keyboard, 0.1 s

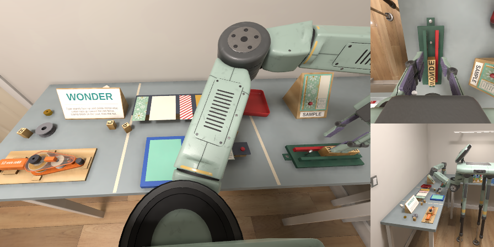R 438 363 222, -11 99 0, -2 0 100, 40. Base. Head -3 52. Camera 461, 0 79 62, 100 0 0

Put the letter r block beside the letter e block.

> a26 r3 w2 x1
